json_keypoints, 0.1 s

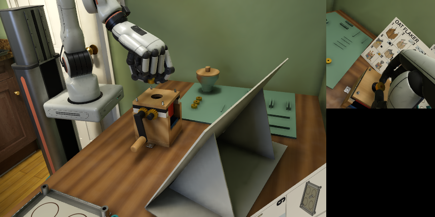R 522 -298 179, 1 1 -100, 99 -15 1, 8, tips 24 45 154, 25 85 157, 9 64 89, -14 60 80, -31 60 72. Base. Camera 763 -973 463, -26 85 -46, 96 27 -6
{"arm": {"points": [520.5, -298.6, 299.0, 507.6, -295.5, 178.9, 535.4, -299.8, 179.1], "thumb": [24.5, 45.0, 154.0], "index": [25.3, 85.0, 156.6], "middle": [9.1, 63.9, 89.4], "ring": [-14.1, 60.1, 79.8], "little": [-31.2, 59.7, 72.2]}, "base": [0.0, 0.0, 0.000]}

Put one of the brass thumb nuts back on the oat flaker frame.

{"arm": {"points": [499.1, -332.9, 297.4, 489.1, -331.0, 177.4, 508.9, -334.1, 177.3], "thumb": [24.7, 50.4, 152.1], "index": [26.2, 79.5, 154.3], "middle": [9.1, 64.0, 89.4], "ring": [-14.6, 59.8, 80.0], "little": [-30.3, 59.0, 72.2]}, "base": [-0.1, 0.2, 0.000]}
